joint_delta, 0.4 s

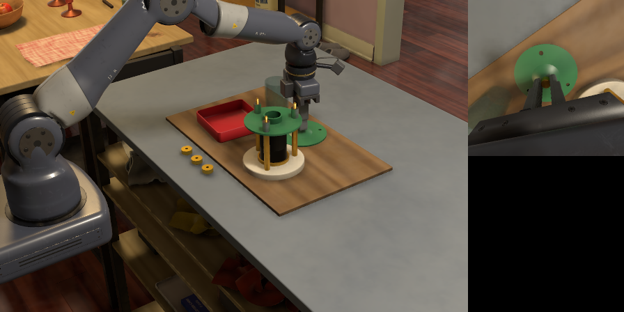R joints 6 59 50 0 71 9, 662 -60 40, 0 -1 -100, -26 -97 1, 17. Torso joints 528. Base. Camera -214 -1224 842, 44 73 -52, 85 -53 -4

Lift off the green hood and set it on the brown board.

R500499500500500500513 B500500500
